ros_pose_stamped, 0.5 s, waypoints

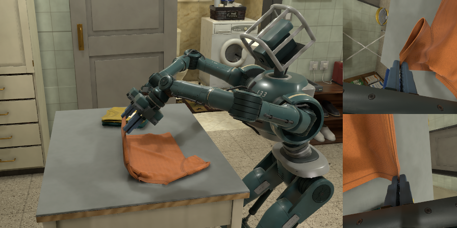R 624 -209 103, 70 3 -71, 71 3 70, 3. L 635 121 183, 71 2 -71, -71 -3 -71, 4. Base. Camera 724 1343 709, -18 -92 -36, -98 19 1
right_pose: {position: {x: 0.6242, y: -0.2086, z: 0.1032}, orientation: {x: 0.641, y: 0.668, z: 0.273, w: 0.262}}
right_gripper: {position: 0.0028}
left_pose: {position: {x: 0.6353, y: 0.1208, z: 0.1829}, orientation: {x: -0.666, y: 0.641, z: -0.267, w: 0.273}}
left_gripper: {position: 0.0044}
base: {forward: 0.0000, left: 0.0000, turn_left: 0.000}

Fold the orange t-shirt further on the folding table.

right_pose: {position: {x: 0.6013, y: -0.2080, z: 0.1102}, orientation: {x: 0.642, y: 0.668, z: 0.272, w: 0.262}}
right_gripper: {position: 0.0050}
left_pose: {position: {x: 0.5919, y: 0.1194, z: 0.1976}, orientation: {x: -0.672, y: 0.636, z: -0.263, w: 0.274}}
left_gripper: {position: 0.0065}
